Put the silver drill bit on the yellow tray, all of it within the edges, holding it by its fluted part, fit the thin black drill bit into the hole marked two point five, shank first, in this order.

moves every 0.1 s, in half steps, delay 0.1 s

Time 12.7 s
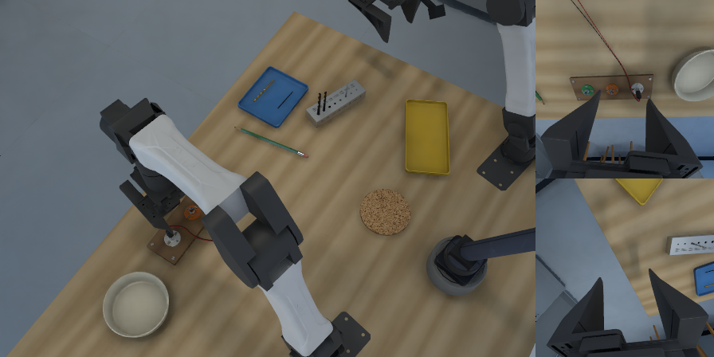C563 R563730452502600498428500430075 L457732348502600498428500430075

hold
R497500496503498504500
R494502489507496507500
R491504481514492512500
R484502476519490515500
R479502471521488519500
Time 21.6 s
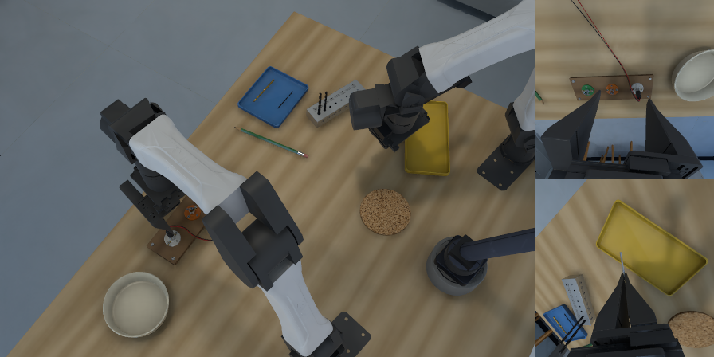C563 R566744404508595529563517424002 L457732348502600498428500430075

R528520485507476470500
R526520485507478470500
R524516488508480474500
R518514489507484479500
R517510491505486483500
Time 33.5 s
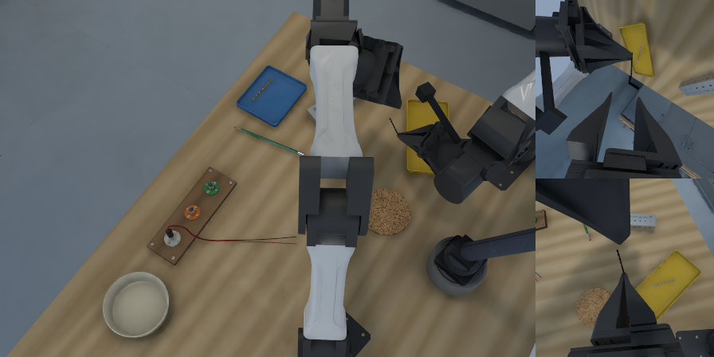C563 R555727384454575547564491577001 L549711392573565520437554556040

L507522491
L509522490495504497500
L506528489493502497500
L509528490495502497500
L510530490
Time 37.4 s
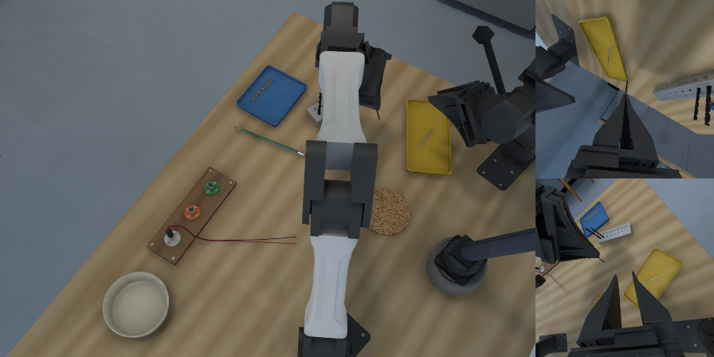C563 R572717401442573536575529560024 L545729404554579530419539545001

R525492530490508512500 L465528571511476529500
R514496520495504507500 L465528571511476529500
L469526568511476527500
R503502504498500500500 L474526563512476522500
L479526554509480519500
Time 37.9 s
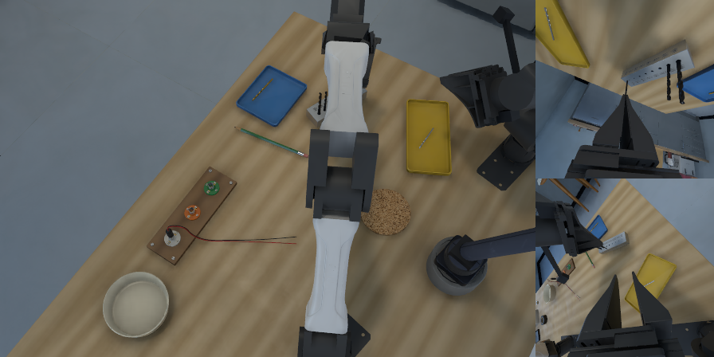C563 R577715408438570535575540553024 L537735420527585545405514529001

L488526539506486513500
L500524524505490507500
L506520509
L509518505500498502500
L508516501
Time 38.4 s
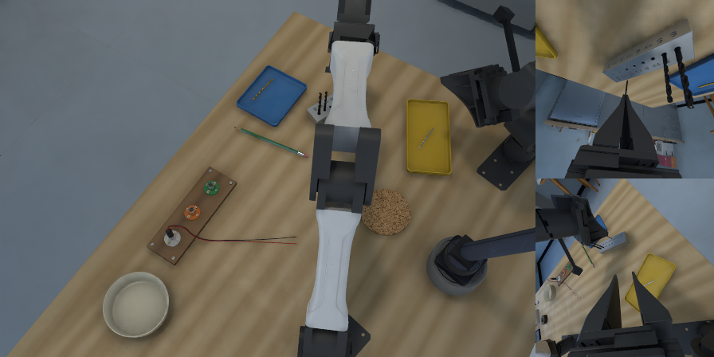C563 R577715408438570534575541553024 L534740429512584552402503518001

L508514499
L506512499
hold
hold
hold
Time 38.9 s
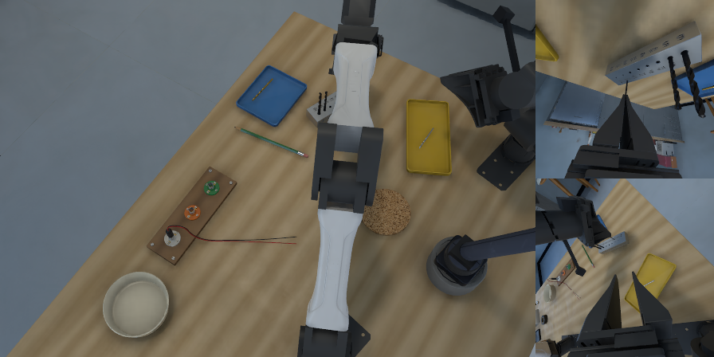C563 R577715408438570534575541553024 L536741429512585552402503518001

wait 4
L504510501
L509510503
L509510505
L509508505
L507506503
L504506501
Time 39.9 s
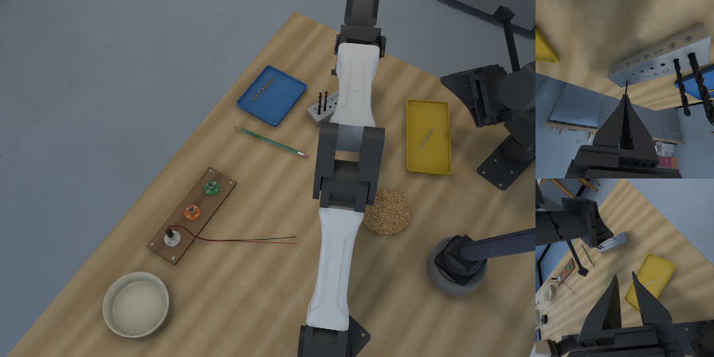C563 R577715408438570534575541553024 L537743429512585552402503518001

L503506504
L502510502
L502510502
L502512500
L502512500
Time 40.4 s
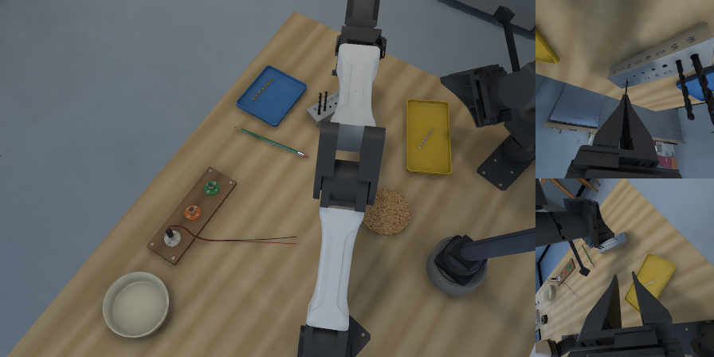C563 R577715408438570534575540553024 L537743430512585552402503518001

L502514498
L502512498
L501516496
hold
L501520494
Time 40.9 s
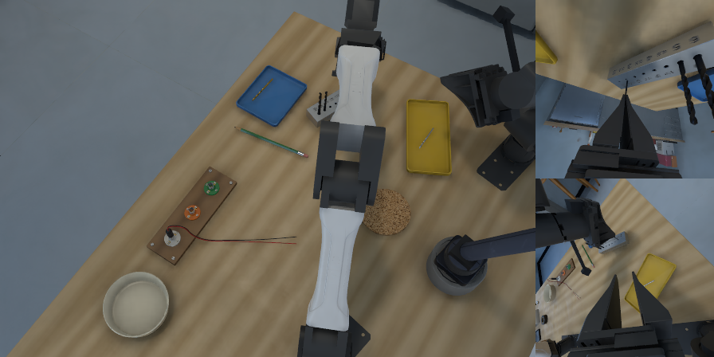C563 R577715408438570534575540553024 L537744430512584553402503518001

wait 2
L501506492
L501492492
L503488493
L504490497
L504496497
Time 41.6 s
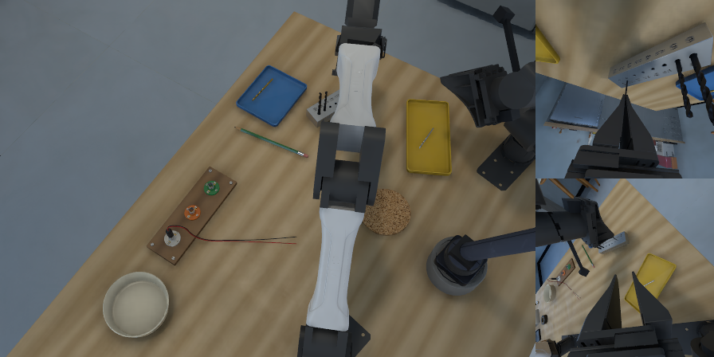C563 R577715408438570534575540553024 L537742429512585552402503518001

L504502497
L504506497
L502508500
L500504500
L502502502
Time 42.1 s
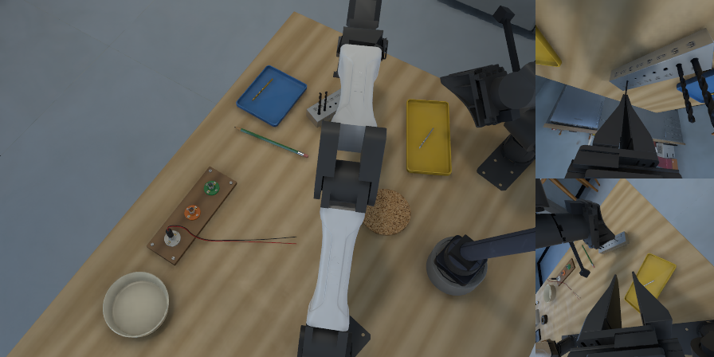C563 R577715408438570534575540553024 L538744428512585551402503518001

L504506499
L500510498
L499512496
L501514496
L501518496
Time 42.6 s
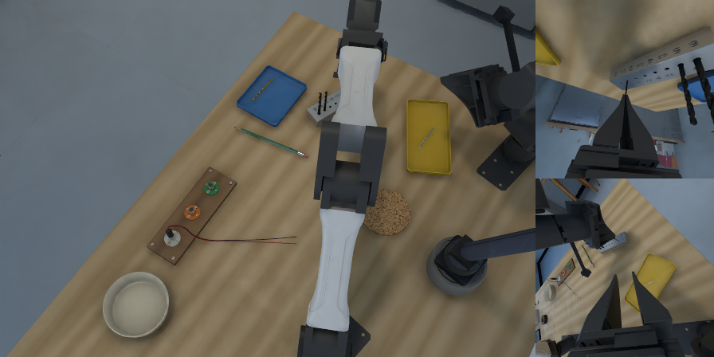C563 R577715408438570534575540553024 L538744429512584553402503518001

hold
L501516494
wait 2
L501512494
L501510494
L501512494
L501514496
L503516493
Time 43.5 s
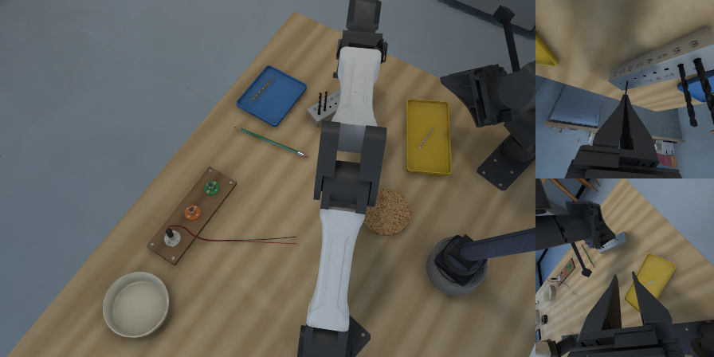C563 R577715408438570534575540553024 L537745429512584553402502518001

L503516493
L503514493496500501500
hold
L499508494496500501500
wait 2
L501510496
L499514496498500500500
L500516498500500500500
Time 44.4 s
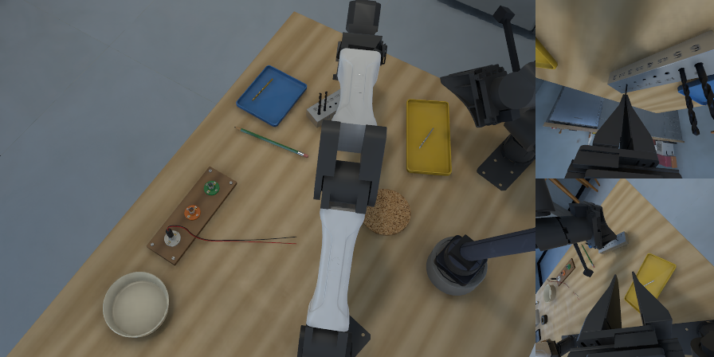C563 R577715408438570534575540553024 L538746429511584553402502518001

L502518498
L502514498
L504510497
L502508498
L498510498
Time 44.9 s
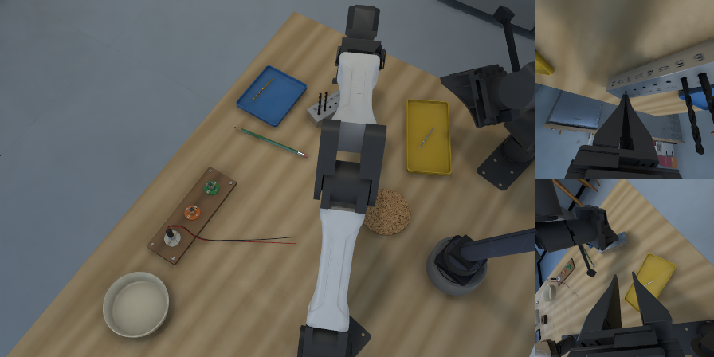C563 R577715408438570534575540553024 L538749429512584553402502518001

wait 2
L502508498500500500525
L500506498
hold
L502502500
L502494498
L501482496
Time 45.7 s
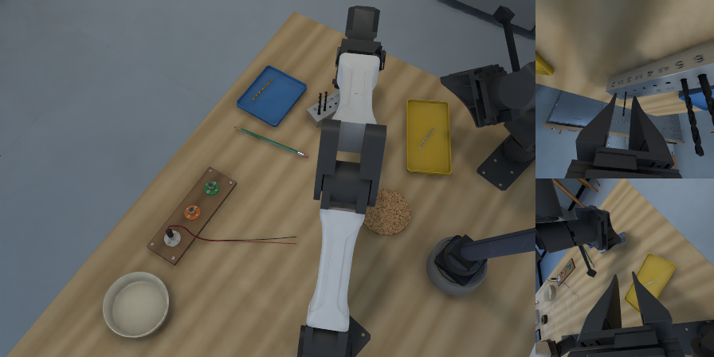C563 R577715408438570534575540553024 L537749429511584553402502518026

L495470495
L499456494
L500438490
L498426486
L493426483
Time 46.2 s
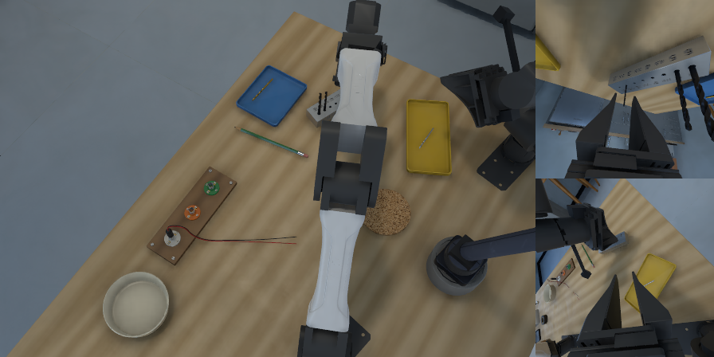C563 R577715408438570534575540553024 L537743427511585552402502518026

L497434482
L497448484
L498462488
L499476492
hold
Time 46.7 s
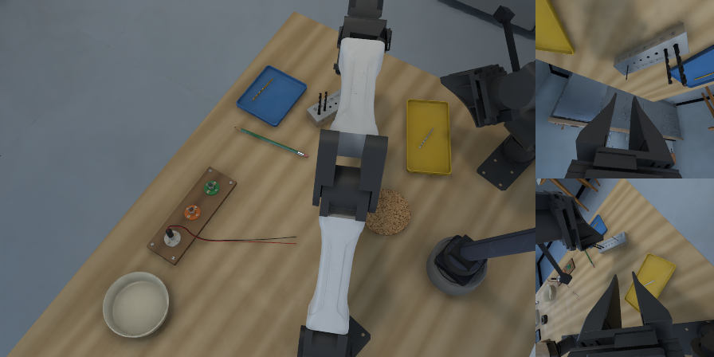C563 R577715408438570534575540553024 L536730424511584553402502517026

hold
hold
hold
hold
hold
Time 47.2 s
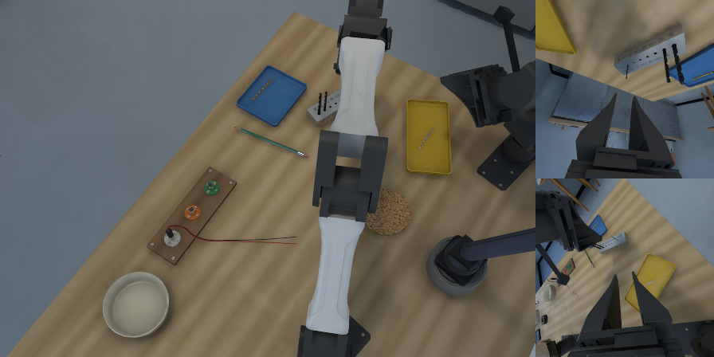C563 R577715408438570534575540553024 L536730423511585552402502518026

hold
hold
hold
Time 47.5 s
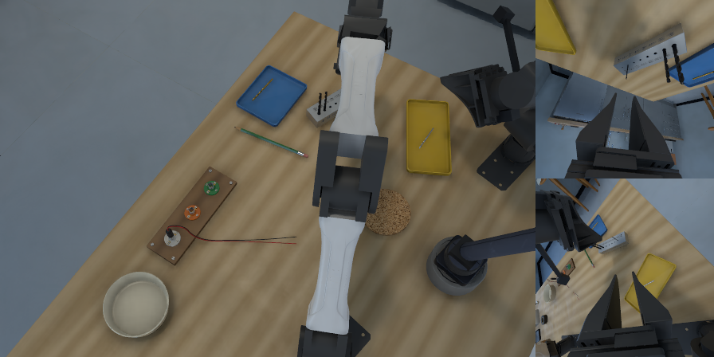C563 R577715408438571534575540553024 L536730423511585552402502518026

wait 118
L500490500
done
